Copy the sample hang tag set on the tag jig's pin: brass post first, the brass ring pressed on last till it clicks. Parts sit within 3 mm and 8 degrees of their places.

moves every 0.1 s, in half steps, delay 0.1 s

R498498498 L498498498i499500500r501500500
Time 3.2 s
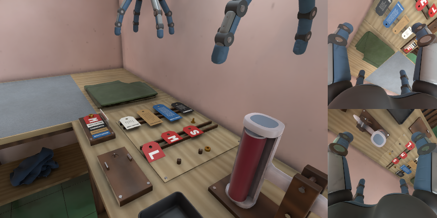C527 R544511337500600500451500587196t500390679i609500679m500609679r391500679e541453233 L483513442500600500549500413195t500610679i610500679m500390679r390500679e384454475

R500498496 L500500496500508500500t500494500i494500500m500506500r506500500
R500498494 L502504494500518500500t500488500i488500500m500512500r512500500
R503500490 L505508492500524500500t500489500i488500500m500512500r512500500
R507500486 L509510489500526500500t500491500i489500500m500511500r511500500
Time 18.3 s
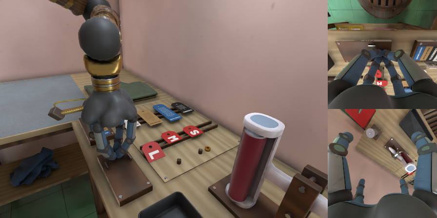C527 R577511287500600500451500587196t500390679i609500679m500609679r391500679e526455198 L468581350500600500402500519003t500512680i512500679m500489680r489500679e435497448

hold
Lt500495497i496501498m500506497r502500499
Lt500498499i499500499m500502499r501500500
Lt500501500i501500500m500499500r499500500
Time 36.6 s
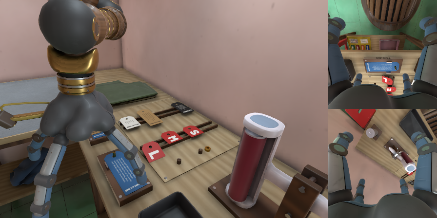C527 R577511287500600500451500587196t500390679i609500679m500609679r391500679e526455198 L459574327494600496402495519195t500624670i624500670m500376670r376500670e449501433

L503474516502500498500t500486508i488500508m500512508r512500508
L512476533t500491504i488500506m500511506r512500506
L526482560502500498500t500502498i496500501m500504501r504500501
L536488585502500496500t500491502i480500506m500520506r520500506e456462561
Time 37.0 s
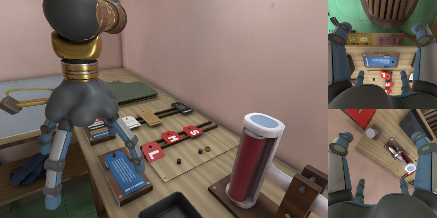C527 R577511287500600500451500587196t500390679i609500679m500609679r391500679e526455198 L462569332495600497402496519195t500609679i611500678m500388678r389500678e448498436

L538494593t500503499i498500500m500503501r502500501e447460565
L540498595502500498500t500500501r501500500e446466558
L540498593502500496500t500502500i501500500m500501500r500499500e449468549
L540498591502500496500i503500499m500497499r497500499e449468547
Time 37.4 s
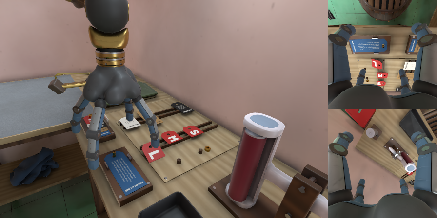C527 R577511287500600500451500587196t500390679i609500679m500609679r391500679e526455198 L471568353497600498402498519195t500610679i605500679m500394680r394500679e437490449

L540498593504498496500t500498500e451472541
L540498593504498496500e455472535
L540498593504500494500
L540500593
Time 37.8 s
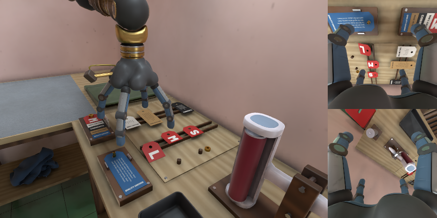C527 R577511287500600500451500587196t500390679i609500679m500609679r391500679e525455197 L481568374500600500402500519195t500607679i607500679m500393679r393500679e425483459

L538500593502500496500
L538498593504500494500e467478520
L540498593504500494500e473478516
L540500593e475482514
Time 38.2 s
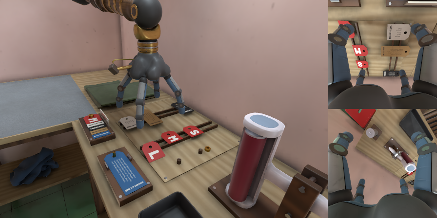C527 R577511287500600500451500587196t500390679i609500679m500609679r391500679e525455197 L490568395503600502402502519195t500607679i607500679m500393679r393500679e416479465

L538504593502500496500e481490509
L536512587504500494500e483496507
L526520564
L513526537502500496500
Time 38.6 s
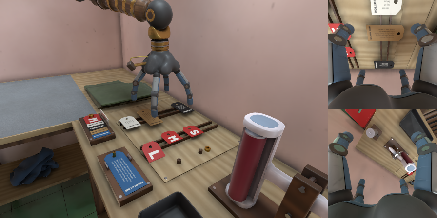C527 R577511287500600500451500587196t500390679i609500679m500609679r391500679e525455197 L499570414505600503402504520195t500607679i607500679m500393679r393500679e411476467

L505526516504500494500
L500520504
L498514500
L498510500502500496500
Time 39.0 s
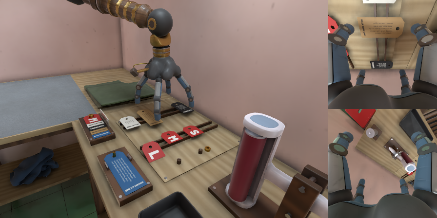C527 R577511287500600500451500587196t500390679i609500679m500609679r391500679e525455197 L501575418507600505402506520195t500607679i607500679m500393679r393500679e410479467

L496506500
L496504500
hold
hold
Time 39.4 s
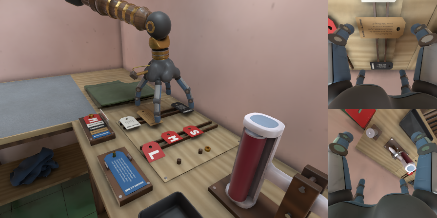C527 R577511287500600500451500587196t500390679i609500679m500609679r391500679e525455197 L501577418509599506402507520195t500607679i607500679m500393679r393500679e409480467

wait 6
L500504500
L502510500
L502516500
L500520500
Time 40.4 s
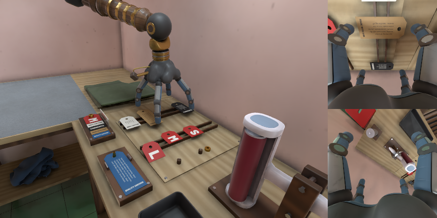C527 R577511287500600500451500587196t500390679i609500679m500609679r391500679e525455197 L501578418509599506402507520195t500607679i607500679m500393679r393500679e410481467

L498518500
L498512500e506506496
L498508500e506500498
L498504500
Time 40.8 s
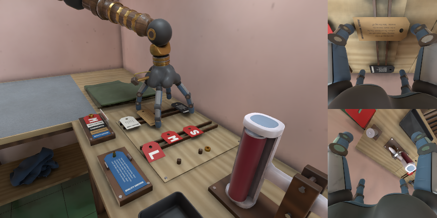C527 R577511287500600500451500587196t500390679i609500679m500609679r391500679e525455197 L502582418509599506402507520195t500607679i607500679m500393679r393500679e410483466

hold
L498500502
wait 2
L496498498t500496500i497500500m500502500r503500500
L494498498t500491500i492500500m500508500r508500500
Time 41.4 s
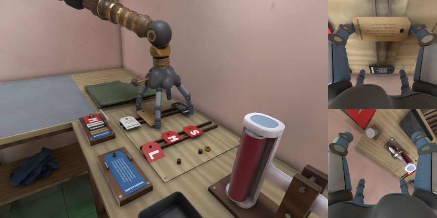C527 R577511287500600500451500587196t500390679i609500679m500609679r391500679e525455197 L502583418509599506402507520195t500607679i607500679m500393679r393500679e410483466

Lt500488500i488500500m500511500r512500500
Lt500490500i489500500m500511500r511500500
Lt500503500i499501500m500499500r499500500
Lt500504501i499503501m500498500r498500500
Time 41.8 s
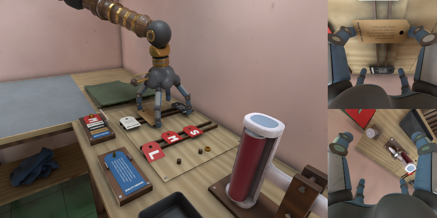C527 R577511287500600500451500587196t500390679i609500679m500609679r391500679e525455197 L501583417509599506402507520174t500598678i599498678m500404679r404500679e410483466

Lr498500501
Lt500496501i496502501m500504501r504500501
L498494500
L498490500m500503500r503500500
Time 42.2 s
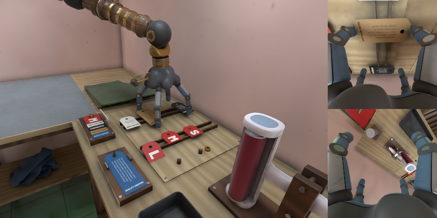C527 R577511287500600500451500587196t500390679i609500679m500609679r391500679e525455197 L501583417509599506402507520180t500602679i599500679m500402679r403500680e410483466

L496484500t500498500
L496478498i496503501
L497468490
L494462476
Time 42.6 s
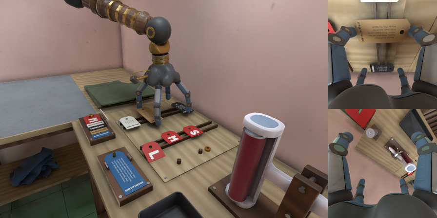C527 R577511287500600500451500587196t500390679i609500679m500609679r391500679e525455197 L501580417509599506402507520175t500600679i598499679m500405680r406500680e410481467

L488468445e522490494
L484478419e535500486
L482488409e543510481
L482496407e546516477
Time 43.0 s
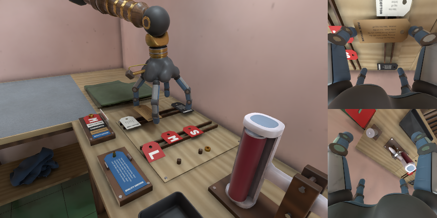C527 R577511287500600500451500587196t500390679i609500679m500609679r391500679e525455197 L499573406509599506402508520176t500601679i598499679m500405679r406500680e414479466

L480500406e548520473
L481500404498500500500e550522469
L480500406e550526465
L480500406e555524460
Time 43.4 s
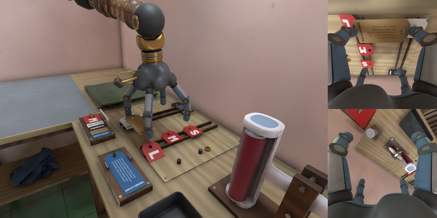C527 R577511287500600500451500587196t500390679i609500679m500609679r391500679e525455197 L495573384509599506402508520176t500601679i598499679m500405679r406500680e424483460

L480500406e557520458
L482500409
L482502417
L483502429
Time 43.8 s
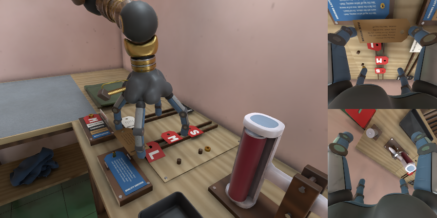C527 R577511287500600500451500587196t500390679i609500679m500609679r391500679e525455198 L491573363509599506402508520176t500601679i598499679m500405679r406500680e437488450

L488504447
L492508465
L495510482498500498500
L495510492
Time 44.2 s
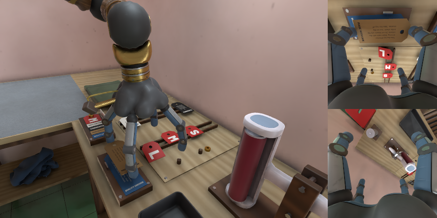C527 R577511287500600500451500587196t500390679i609500679m500609679r391500679e526455198 L489574351509599506402508520176t500601679i598499679m500405679r406500680e444493443

L496508496
L498506500
L498504500
hold
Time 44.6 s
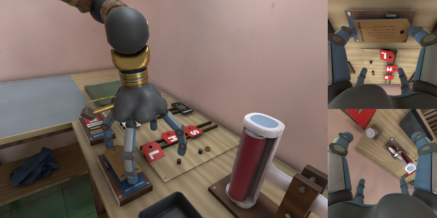C527 R577511287500600500451500587196t500390679i609500679m500609679r391500679e526455198 L489576350510599505402508520176t500601679i598499679m500405679r406500680e444495442

L498500502
Le504494498
hold
hold
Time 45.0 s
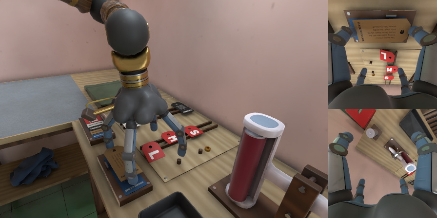C527 R577511287500600500451500587196t500390679i609500679m500609679r391500679e526455198 L489577350510599505402508520176t500601679i598499679m500405679r406500680e444494442

L496500500
L496502500500502500500
L496502500500504498500
L496502500
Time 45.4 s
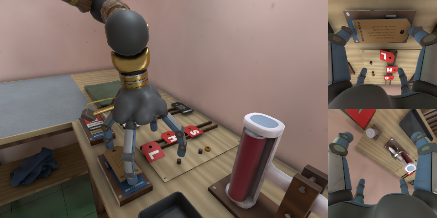C527 R577511287500600500451500587196t500390679i609500679m500609679r391500679e526455198 L489577350510599505403509521176t500601679i598499679m500405679r406500680e444494442

L496504500
L498504500
L498504500
L498504500
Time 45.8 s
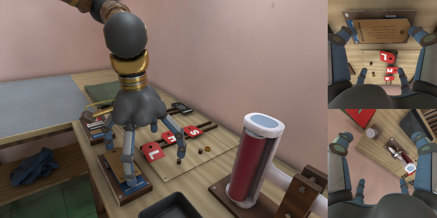C527 R577511287500600500451500587196t500390679i609500679m500609679r391500679e526455198 L489578349511599505403509521176t500601679i598499679m500405679r406500680e444495442

L498504502
L498502502
hold
L498500500
hold
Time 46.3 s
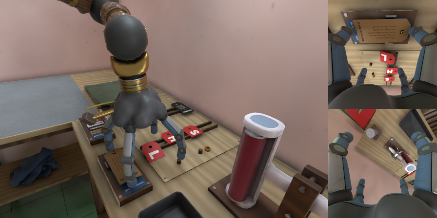C527 R577511287500600500451500587196t500390679i609500679m500609679r391500679e526455198 L489579350510599505403509521176t500601679i598499679m500405679r406500680e443495442

hold
Li498502500
Lt500499500i499501500
L498498502t500501500i501500500
Lt500502500i501500500m500498500r498500500
Lt500502500i502500500m500497500r497500500
Lt500503500i502500500m500496500r496500500
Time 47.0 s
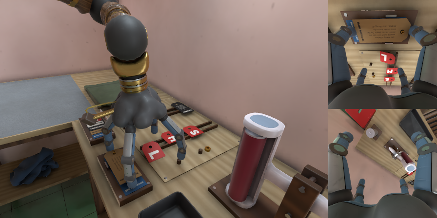C527 R577511287500600500451500587196t500390679i609500679m500609679r391500679e526455198 L489579350510599505403509521178t500602679i600499679m500405679r405500680e443495442

Lt500505500i505500500m500493500r493500500
Lt500506500i507501500m500490499r490500499
Lt500504500r491500499
Lt500501500
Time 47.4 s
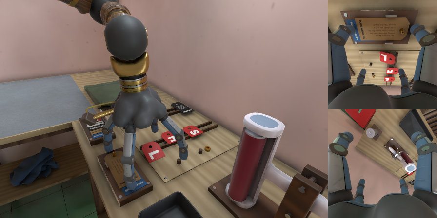C527 R577511287500600500451500587196t500390679i609500679m500609679r391500679e526455198 L489579350510599505403509521191t500608679i605499679m500397679r397500680e443495442

Li501500500m500498500
Lr499500500
Lm500499500
L498492500
L498484500
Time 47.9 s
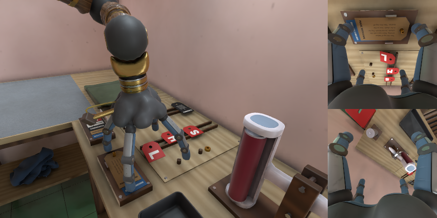C527 R577511287500600500451500587196t500390679i609500679m500609679r391500679e526455198 L489579350510599505403509521195t500609679i608500679m500392679r392500679e443495442

L498478502
L498476502
L498480502
L498486502
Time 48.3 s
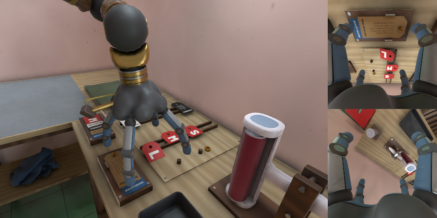C527 R577511287500600500451500587196t500390679i609500679m500609679r391500679e526455198 L489575350511599505403509521195t500609679i608500679m500392679r392500679e444493442

L498490500
L498494500
L498496500
hold
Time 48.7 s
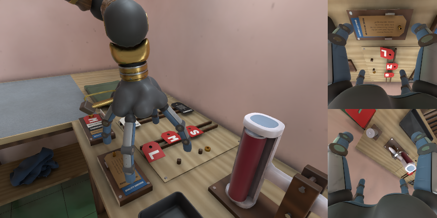C527 R577511287500600500451500587196t500390679i609500679m500609679r391500679e526455198 L489573350511599505403509521195t500609679i608500679m500392679r392500679e444493443

hold
hold
L499500510t500493500i494500500m500506500r506500500e498490506
L502500522500500502500t500488500i488500500m500512500r511500500
L506500534498500504500t500488500i488500500m500512500r512500500
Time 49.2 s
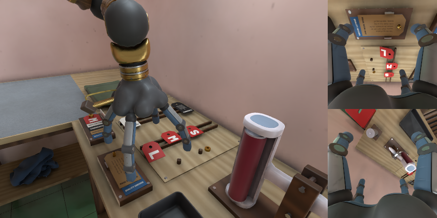C527 R577511287500600500451500587196t500390679i609500679m500609679r391500679e526455198 L489573351510599505403509521190t500605679i605500679m500395679r395500679e444492443

L511502547498500504500t500492500i490500500m500510500r510500500
L517502571498500504500t500494500m500505500r504500500
L520502592496500504500t500499500i499500500m500501500r501500500
L521504600496500506500t500498502i486500502m500514502r513500502e447480544
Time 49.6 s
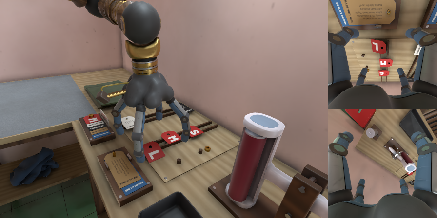C527 R577511287500600500451500587196t500390679i609500679m500609679r391500679e526455198 L493574364507600503403506521166t500593679i593500679m500407679r406500679e437489449

L523504602498500506500t500503500i499500500m500501500r501500500e457476535
L525504600498498506500t500499500i497500500m500502500r502500500e460482529
L523504600498498506500t500485500i484500500m500516500r517500500e462488525
L523504600498500506500t500498499i503500499m500497499r498500499e469490520
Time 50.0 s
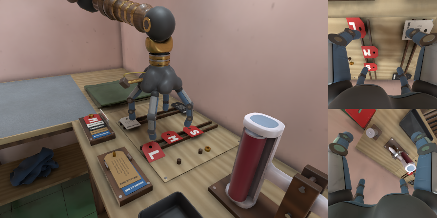C527 R577511287500600500451500587196t500390679i609500679m500609679r391500679e525455197 L499575386502600500402502521162t500593679i588500679m500411680r410500680e426485458

L523504600496500506500e473490516
L523504600496498506500t500507499i512500499e479490513
L521504596498498506500e489492507
L517502575498500506500
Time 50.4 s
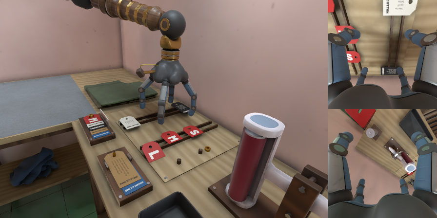C527 R577511287500600500451500587196t500390679i609500679m500609679r391500679e525455197 L504576409497600497402497520162t500592679i591500679m500409679r410500679e419482462

L510500553498500504500
L506500534500500504500
L504500522500500504500
L503500514498498504500
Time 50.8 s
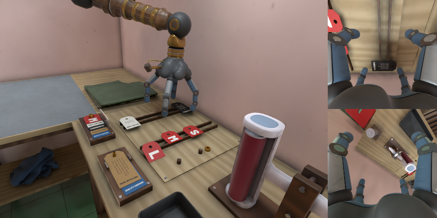C527 R577511287500600500451500587196t500390679i609500679m500609679r391500679e525455197 L507577419492600495402494521163t500592679i591500679m500409679r409500679e418482463

L499500512498498504500
L499500508
L500498506500500502500
hold
